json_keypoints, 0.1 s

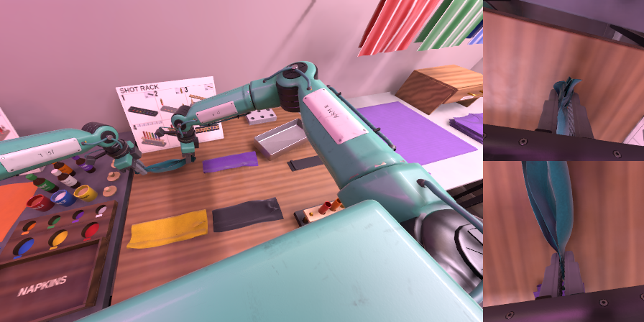R 635 35 876, 0 18 -98, 100 -4 -1, 5. L 643 219 875, 0 -17 -98, 100 -3 1, 13. Base. Camera 129 -25 1417, 60 -22 -77, -35 -94 0
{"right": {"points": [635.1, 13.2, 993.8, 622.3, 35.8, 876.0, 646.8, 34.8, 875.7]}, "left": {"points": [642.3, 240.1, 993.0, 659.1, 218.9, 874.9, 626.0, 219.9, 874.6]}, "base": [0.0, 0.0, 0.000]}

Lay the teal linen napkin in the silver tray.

{"right": {"points": [635.7, 13.1, 1017.4, 623.6, 35.5, 899.6, 646.1, 34.7, 899.2]}, "left": {"points": [642.3, 240.5, 1018.1, 658.8, 219.3, 900.0, 626.3, 220.3, 899.7]}}
